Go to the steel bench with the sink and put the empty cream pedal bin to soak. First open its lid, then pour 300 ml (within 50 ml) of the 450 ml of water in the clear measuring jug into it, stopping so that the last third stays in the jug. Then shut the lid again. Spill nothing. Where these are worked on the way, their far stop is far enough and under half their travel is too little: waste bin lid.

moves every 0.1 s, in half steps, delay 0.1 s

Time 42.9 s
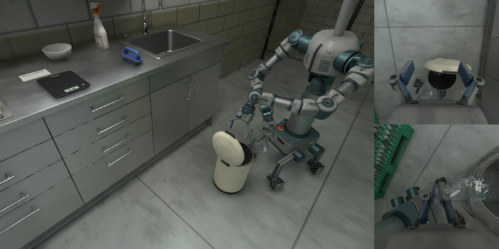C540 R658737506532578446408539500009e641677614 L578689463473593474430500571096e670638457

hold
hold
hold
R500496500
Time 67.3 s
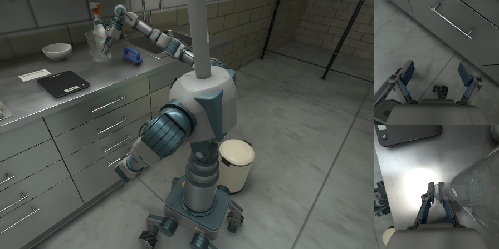C540 R395611529454584471440495580009e489604533 L445744461436576507510500599096e449679388

R503496497
R502502496
R502510496
R502514496
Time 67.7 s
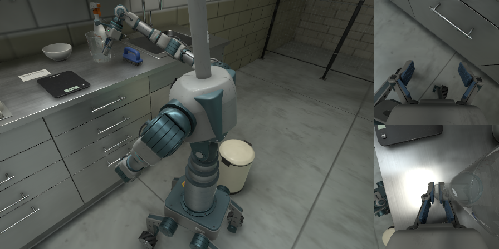C540 R395612529454584470440495580009e490604533 L445744461436576507510500599096e449679388

R503510497
R503504497
hold
R502496496500502500500
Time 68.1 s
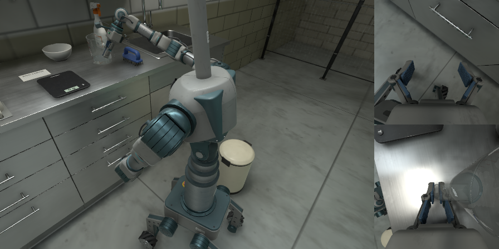C540 R395615529454584471440495580009e491607534 L445744461436576507510500599096e449679387

hold
hold
R501496498498500499513
hold
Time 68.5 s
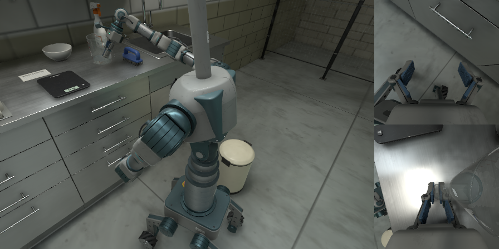C540 R395615529454584471441495580011e490606534 L445744461436576507510500599096e449679388

R502498496
hold
hold
hold
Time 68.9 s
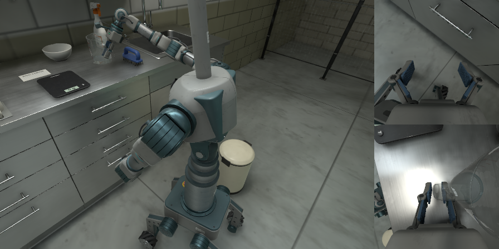C540 R395615529454584470441496580022e491607534 L445744461436576507510500599096e450679388

R503494497
R508484501
R515470506
R526452511
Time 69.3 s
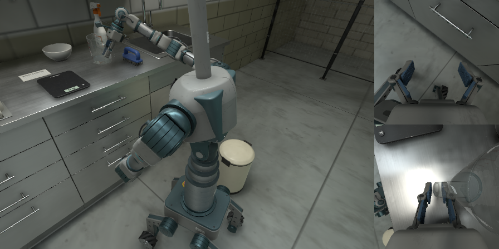C540 R397612530454584470441496580022e491605534 L445744461436576507510500599096e450679388

R535440515
R539430517
R539430517502500501500
R543430512504504506500
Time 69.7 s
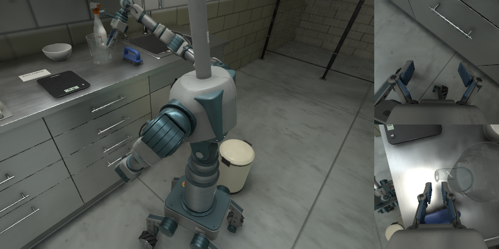C540 R403600534454584471441495580022e494600536 L445744461436576507510500599096e450679388

R547434503506508511516
R552440492508510517500
R554454482508510517535
R557468475504506511500
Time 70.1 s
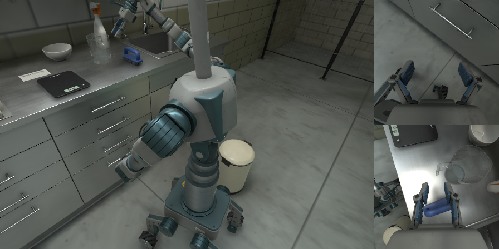C540 R416587534442579479448484584055e505598542 L445744461436576507510500599096e449679388

R556478472501500503529
R555482469500498500500
R553486468500500500529
R543488475
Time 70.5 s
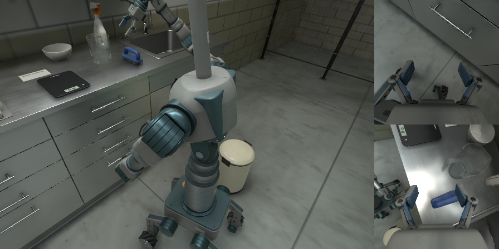C540 R427583529440578481450482584090e512599545 L445744461436576507510500599096e449679387

R531492483
R514496489
R505496493
hold
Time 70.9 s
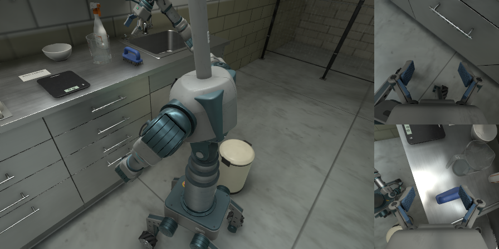C540 R432582527440578481450482585096e516599546 L445744461436576507510500599096e449679387

hold
hold
hold
hold
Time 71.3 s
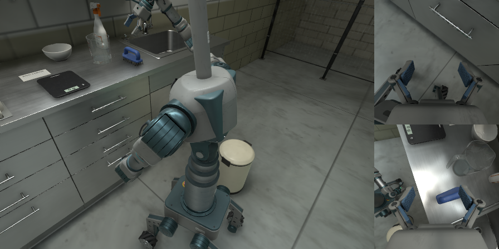C540 R432582527441578481449482584096e516599546 L445744461436576507510500599096e449679387

hold
hold
hold
hold
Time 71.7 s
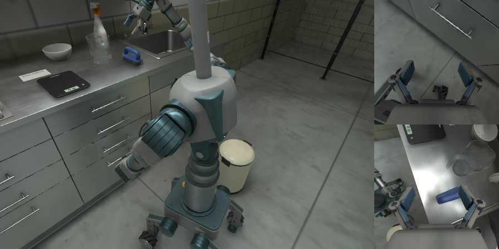C540 R432582527441578481449482584096e516599546 L445744461436576507510500599096e449679387

hold
hold
hold
hold
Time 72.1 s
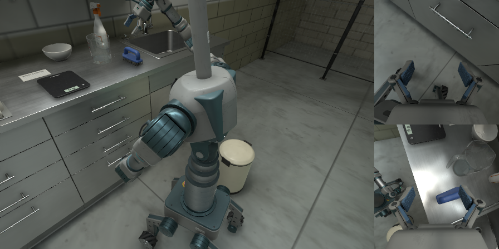C540 R432582527441578481449482584096e516599546 L445744461436576507510500599096e449679387

hold
hold
hold
hold
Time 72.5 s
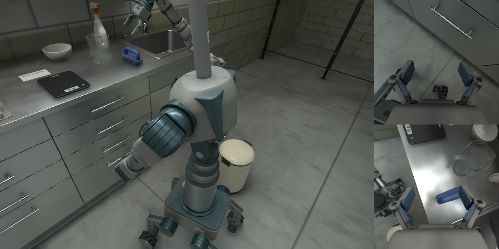C540 R432582527441578481449482584096e516599546 L445744461436576507510500599096e449679387

done
